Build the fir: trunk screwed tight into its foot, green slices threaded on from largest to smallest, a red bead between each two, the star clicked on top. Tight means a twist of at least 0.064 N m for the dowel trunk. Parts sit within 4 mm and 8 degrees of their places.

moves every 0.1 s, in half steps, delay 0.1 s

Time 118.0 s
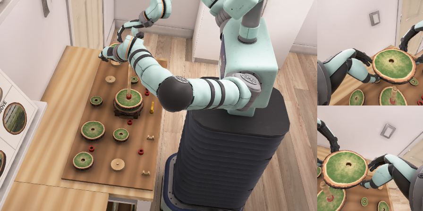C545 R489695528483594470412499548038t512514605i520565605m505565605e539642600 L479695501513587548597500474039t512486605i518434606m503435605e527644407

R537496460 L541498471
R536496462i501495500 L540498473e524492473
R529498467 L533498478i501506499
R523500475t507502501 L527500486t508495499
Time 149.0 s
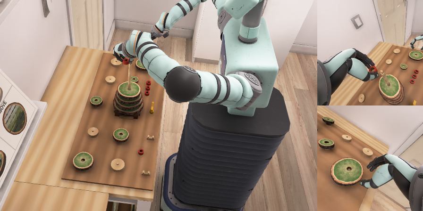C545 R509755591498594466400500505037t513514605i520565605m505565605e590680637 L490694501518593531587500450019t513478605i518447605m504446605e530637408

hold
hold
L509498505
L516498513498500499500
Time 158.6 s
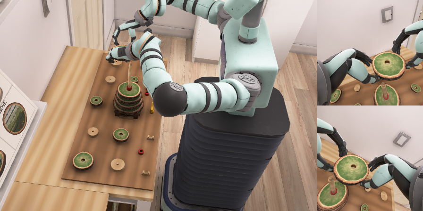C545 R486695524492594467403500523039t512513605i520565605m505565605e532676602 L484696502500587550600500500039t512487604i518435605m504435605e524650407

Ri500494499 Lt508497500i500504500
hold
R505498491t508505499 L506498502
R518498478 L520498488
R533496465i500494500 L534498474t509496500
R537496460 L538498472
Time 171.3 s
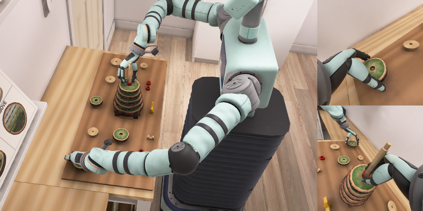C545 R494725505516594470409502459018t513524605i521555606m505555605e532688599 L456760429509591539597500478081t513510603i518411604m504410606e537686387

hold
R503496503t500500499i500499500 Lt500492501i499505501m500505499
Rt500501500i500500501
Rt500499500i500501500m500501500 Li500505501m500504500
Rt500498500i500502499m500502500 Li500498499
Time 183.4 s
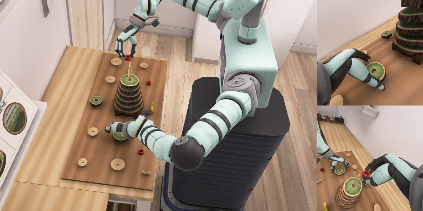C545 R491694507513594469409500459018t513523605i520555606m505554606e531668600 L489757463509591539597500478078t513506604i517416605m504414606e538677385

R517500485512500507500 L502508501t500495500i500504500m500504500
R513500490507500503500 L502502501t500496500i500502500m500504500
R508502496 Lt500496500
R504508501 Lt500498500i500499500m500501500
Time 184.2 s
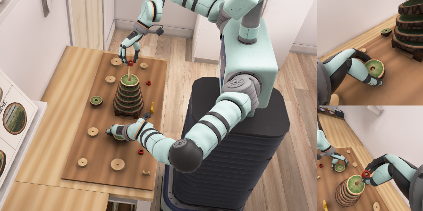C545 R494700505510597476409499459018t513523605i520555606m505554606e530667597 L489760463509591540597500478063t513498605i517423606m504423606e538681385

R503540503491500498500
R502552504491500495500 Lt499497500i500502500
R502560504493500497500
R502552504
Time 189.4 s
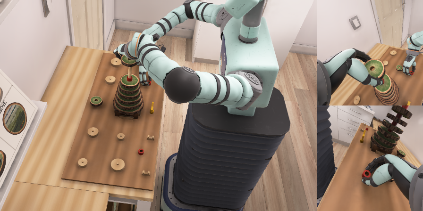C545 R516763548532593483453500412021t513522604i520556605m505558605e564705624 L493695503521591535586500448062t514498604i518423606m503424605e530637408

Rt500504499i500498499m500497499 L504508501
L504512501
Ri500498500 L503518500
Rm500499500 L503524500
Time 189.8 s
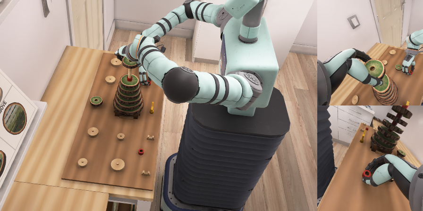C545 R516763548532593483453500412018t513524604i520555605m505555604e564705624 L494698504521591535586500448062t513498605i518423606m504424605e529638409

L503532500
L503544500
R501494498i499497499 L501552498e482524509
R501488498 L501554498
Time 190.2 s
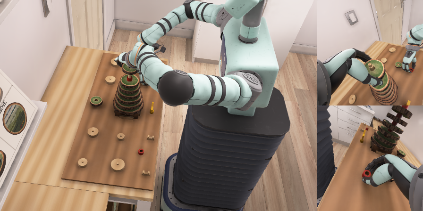C545 R516763548532593484453500412018t513524604i520555605m505555605e564705624 L494707504521591535586500448062t513498605i518423606m504424605e526641410

R501480498 L504544498
R503472500 L504526498
R503468500 L501510498
R503466500 L503502500
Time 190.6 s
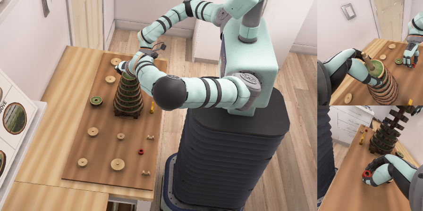C545 R516758548532593484453500412017t513524604i520554605m505555605e563703625 L494716504521591535586500448062t513498605i518423606m504424605e523647410

R501472498
R501486498
hold
hold
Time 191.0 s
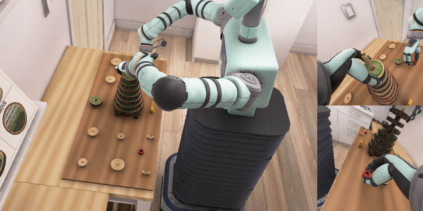C545 R516754548532593484453500412017t513524604i520554605m505555605e563700625 L494716504521591535586500448062t513498605i518423606m504424605e523647411

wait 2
L503498497
R500498497
L503498497
Lt501495500m500503500
hold
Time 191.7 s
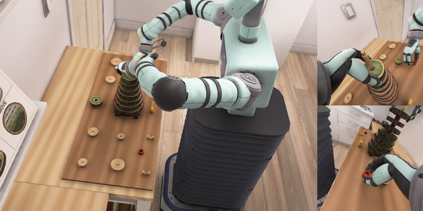C545 R515755548532593483453500412017t513524604i520554605m505555605e563700625 L494716504521591535586500448062t513498605i518423606m504424605e523647410

hold
R499482492499502502500 Lt500498500i500501500m500501500
R492466481499508502500 L501494496t499500500i500501500m501500500
R486448473500514500500 L496490486t499501500i500499500m500499500
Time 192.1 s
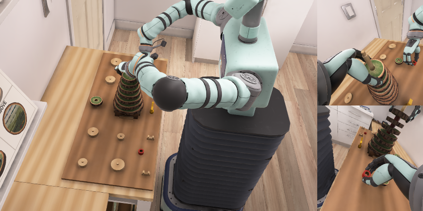C545 R515753547531593483452500412017t513524604i520554605m505555605e563700625 L494716504521591535586500448062t514498605i518423606m504424605e523647410

R481432467500518500500 L486484476t499502500i500498500m500498500
R477422458500520500500 L470476463t500502500i500497500m500497500
R475420454500520500500 L456470462t500504500i500496500m500494500
R475418454498522499500 L439476489500502500500
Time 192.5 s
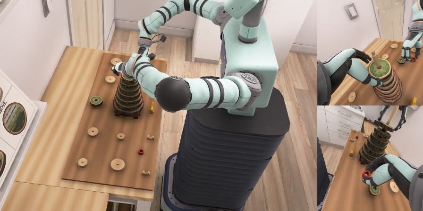C545 R510740540529594479441500419017t513524604i520554605m505555605e557693624 L490713499521591535586500448066t513500605i518421606m504422605e526645407

R475416457498522499500 L428492519500504500500t500503500i500498500
R474416459500522500500 L436532528500504500500i500499500m499499500
R473416457499522502500 L450572524499504502500
R475416454499522502500 L458588520500504503500e462566541
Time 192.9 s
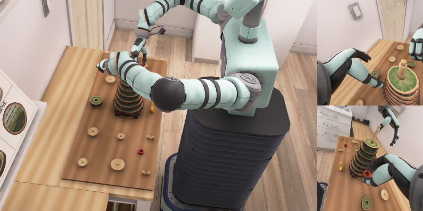C545 R504722530525593475429501430017t513524604i520554605m505555605e549684620 L476714500523591534584499446074t513504605i518418606m504417605e521650412

R478416454500524500500 L461590520
R476418453500524500500 L461592517500502503500
R474424453499522502500 L462590518500504503500
R474442456499518502500 L466582516
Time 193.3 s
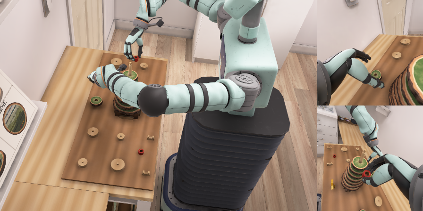C545 R498704520520593471417500444017t513524604i520554605m505555605e540673612 L466734504523591533583500444074t513504605i518417606m503417605e514666420

R479462460500516500500 L474570513
R484476469500512500500 L485554509500500500500
R489484476499508502500 L493538505
R494492482499506502500 L499526504500500503500
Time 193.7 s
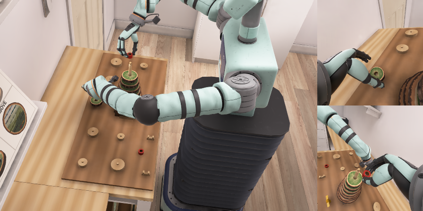C545 R493695512517593469412501453017t513524604i520554605m505555605e534666604 L460748507524591533582500442074t513504605i518417606m503417605e512682427

R494496488 L502518504
R496498492499502502500 L502512501
R499498494 L503506500
R501498496500502500500
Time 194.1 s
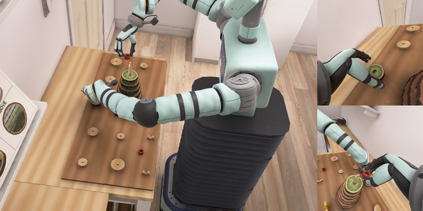C545 R490694508515593467410500457017t513524604i520554605m505555605e532665601 L458755508523591533582500442074t513504605i518417606m503417605e512687428

hold
L503496500
hold
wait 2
R508498496502500501500 L503512500t500495500i500505500m500505500
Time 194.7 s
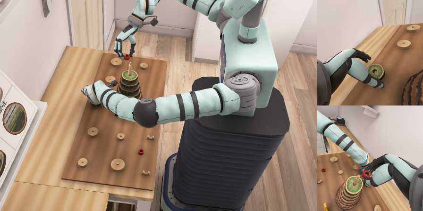C545 R490694508515593467409500458017t513524604i520554605m505555605e532665600 L458755508523591533582500442074t513504605i518417606m503417605e512687428

R516498490504500501500 L504524501t500489500i500510500m500511500
R520498485 L503518503t499489500i500511500m500512500
R518498487503500500500 L502508501t499498500i499500500m500501500
R513500493 Lt500496500i500502500m500501500
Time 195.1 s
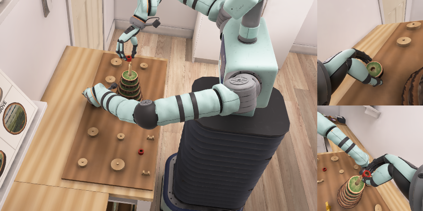C545 R492695506515594469409500458017t513524604i520554605m505555605e532664599 L458759508523591533582500442057t513495605i518426606m503426605e512690429

R508504496 Li500502500m500502500
R504510498 L504496501i500503500m500503500
R503516500 Lt500497500m500503500
R503522500 Lt500496500i500502500m500502500
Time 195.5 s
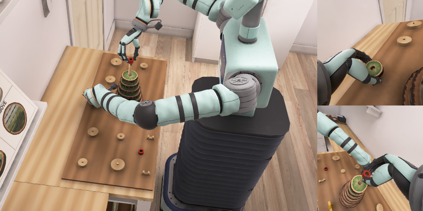C545 R494696505515594470409501458017t513524604i520554605m505555605e531664599 L459760508523591533582500442052t513493605i518428606m503428605e512691430

R503526500
R503534500
R503542500 Li500502500m500502500
R503542500
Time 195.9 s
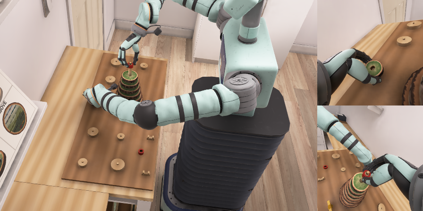C545 R494703505515594470409501458018t513524604i520554605m505555605e531668599 L459760508523591533582500442051t513492605i518428606m503428605e512691429

R503536500
R503526500 Li500503500
R503514500
R503504500 L503490500
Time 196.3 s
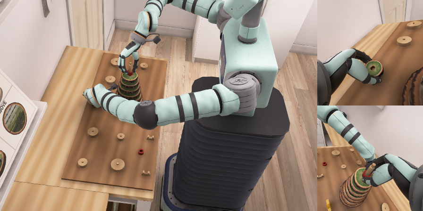C545 R494711505515594470409501458018t513524604i520554605m505555605e531674599 L459760508523591533582500442051t513492605i518428606m503429606e512691429

L503484500e497490503
L504476498
L503468500
L503464500
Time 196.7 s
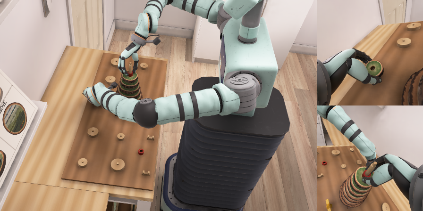C545 R494712505515594470409501458017t513524604i520554605m505555605e531674599 L459757508523591534582500442051t513492605i518429606m503429606e512688429

L503466500500502500500
L504478501
hold
L503496500
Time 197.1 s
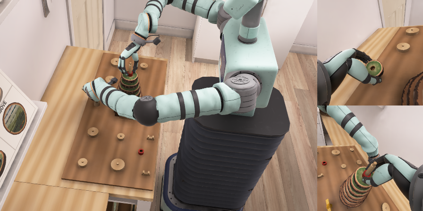C545 R494712505515594470409501458017t513524604i520554605m505555605e531674599 L459751508523591533581500442051t513492605i518429606m503429606e512684428

hold
Rt501502500i500499500
Rt500501500
R500494503t500499500i500501500m500501500
R497490510i500501500m500502500
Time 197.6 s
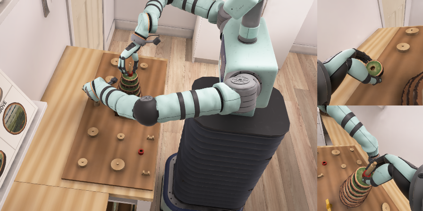C545 R494712505515594470409501458018t513524604i520555605m505555605e531674599 L459751508524591533581500442051t513492605i518429606m503429606e512684428

R492486522t500498500i500502500m500503500 L503494500
R485484541t500497500i500502500m500503500 L508482499
R482484560499504502500t500495500i500505500m500505500 L513464497
R493486579497512500500t500495500i500505500 L518440497
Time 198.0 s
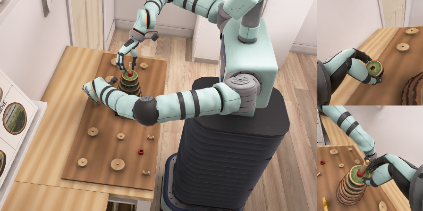C545 R491710510515594470409501458022t513522604i520557605m506557605e533673603 L459750508524591533581500442051t513492605i518429606m503429606e512683427

R506488592494518498500 L525422494e504440480
R511490591491522498500 L529410493e509432476
R513492583494520498500i500501500m500501501 L530404491e513430477
R509494562496516499500 L532402490e516436477
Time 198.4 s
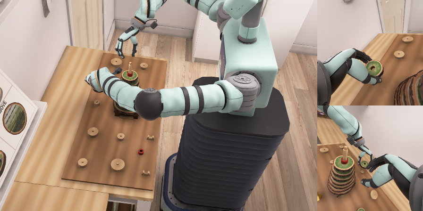C545 R491708529511592463405499469031t512518604i520561605m506561605e545672617 L463735507523591533581501442051t513492605i518429606m503429606e513669422

R507496539497512497500t500499500 L530404488
R503498518 L529404490
L529402490
L534404486
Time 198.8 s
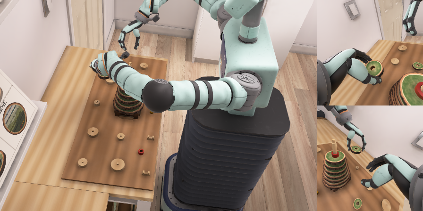C545 R492707538509591460402500478032t512517604i520562605m506562606e553670623 L469714505523591533582501442051t513492605i518429606m503429606e518655416

L541410487
L550438486e529460477
L552468483
R503496500 L544486484
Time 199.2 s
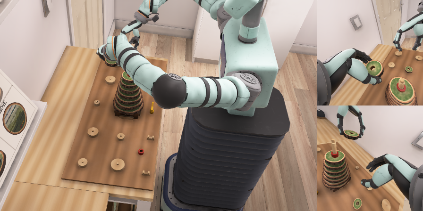C545 R492707538509591460402500478032t512517604i520562605m506562606e553670623 L478697502523591533581501442051t513492605i518429606m503429606e524645411

L533494488
L523496493
L517496495
L511498496
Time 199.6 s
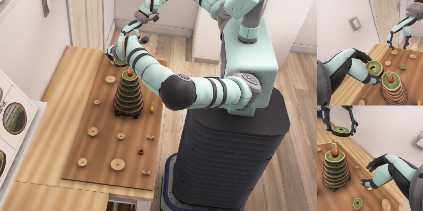C545 R492707538509591460402500478032t512517604i520562605m506562606e553670623 L485695499523591534581501442051t513492605i518429606m503429606e528642406

L508498499
hold
hold
hold
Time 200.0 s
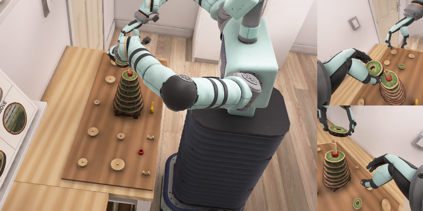C545 R492707538509591460402500478032t512517604i520562605m506562606e553670623 L486695499524591533581500442051t513492605i518429606m503429606e529642406

L509498502
L516498505
L526496513499500502500
L533496516497500503500
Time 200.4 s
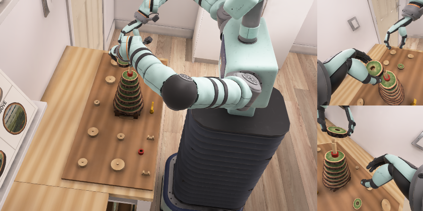C545 R492707538509591460402500478032t512517604i520562605m506562606e553670623 L488695500523591533581500442051t513492605i518429606m503429606e529641406

L530498514
L522500510
L515504507
L507506503
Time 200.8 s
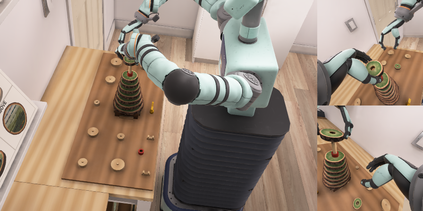C545 R492707539509591460402500478032t512517604i520562605m506562606e553670623 L494696503522592532581501442051t513492605i518429606m503429606e529638408

L503510500
L503516500
L503522500499500502500
L503526500e492502509
